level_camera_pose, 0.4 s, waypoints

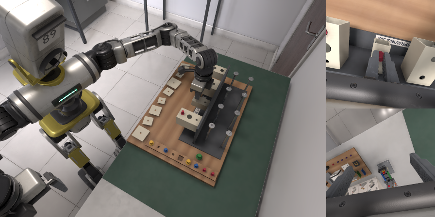R -278 507 66, 0 100 0, 67 0 74, 110. L 154 702 535, 1 100 0, 48 0 88, 9. Base. Camera 877, 0 83 55, 100 0 0
R430627267500600500567500574110 L538676384501600500548500588009 B500500500

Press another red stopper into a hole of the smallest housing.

L539684384500600500548500588000
